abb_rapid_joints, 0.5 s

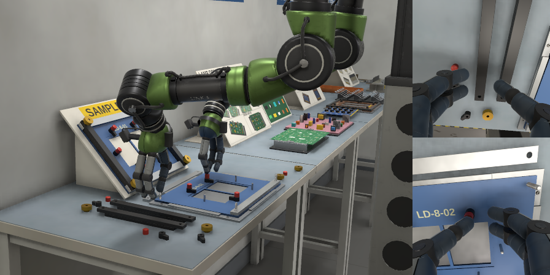R joints -3 -2 79 41 -78 83, 428 -130 45, 0 1 -100, 0 -100 -1, 17, tips 0 -18 145, 12 16 147, -12 17 147. L joints 12 -8 91 39 -91 77, 398 215 81, 1 0 -100, 1 -100 0, 31, tips 0 24 145, 12 -23 146, -12 -23 146. Torso joints 825. Base. Camera -227 1228 468, 43 -87 -22, -89 -45 3
T_ROB_R: MoveAbsJ [-3.1,-2.1,78.6,41.4,-77.8,83.4], vmax, fine, tool0;
T_ROB_R: g_MoveTo 17.1;
T_ROB_R: Set_thumb [0.0,-17.7,145.3];
T_ROB_R: Set_index [11.5,16.4,146.6];
T_ROB_R: Set_middle [-11.5,16.6,147.0];
T_ROB_L: MoveAbsJ [11.5,-7.8,90.8,39.3,-91.2,77.0], vmax, fine, tool0;
T_ROB_L: g_MoveTo 30.6;
T_ROB_L: Set_thumb [0.0,24.3,145.1];
T_ROB_L: Set_index [11.5,-23.4,146.4];
T_ROB_L: Set_middle [-11.5,-23.5,146.5];
Set_torso [825.0];
Set_base [0.0,0.0,0.0];

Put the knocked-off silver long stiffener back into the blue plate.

T_ROB_R: MoveAbsJ [-15.9,0.1,81.1,35.2,-70.6,98.6], vmax, fine, tool0;
T_ROB_R: g_MoveTo 17.0;
T_ROB_R: Set_thumb [0.0,-18.3,146.4];
T_ROB_R: Set_index [11.5,16.5,146.5];
T_ROB_R: Set_middle [-11.5,16.7,146.9];
T_ROB_L: g_MoveTo 31.2;
T_ROB_L: Set_thumb [0.0,24.6,145.2];
T_ROB_L: Set_index [11.5,-23.8,146.5];
T_ROB_L: Set_middle [-11.5,-23.8,146.5];
Set_base [0.1,-0.1,0.0];
